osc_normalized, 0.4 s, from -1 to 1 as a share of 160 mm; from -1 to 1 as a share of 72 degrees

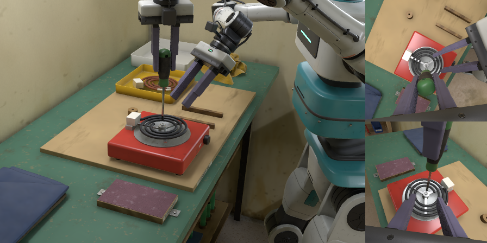R 468 12 165, 60 37 -71, 53 -85 0, 50. L 517 42 271, 1 -4 -100, -97 -23 0, 33. Base. Camera 510 1202 714, -4 -89 -46, -100 2 4

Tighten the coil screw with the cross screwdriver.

[0.000, 0.000, 0.000, 0.000, 0.000, 0.000, 0.22, 0.007, -0.006, -0.091, 0.002, 0.004, -0.059, 1.00, 0.000, 0.000, 0.000]
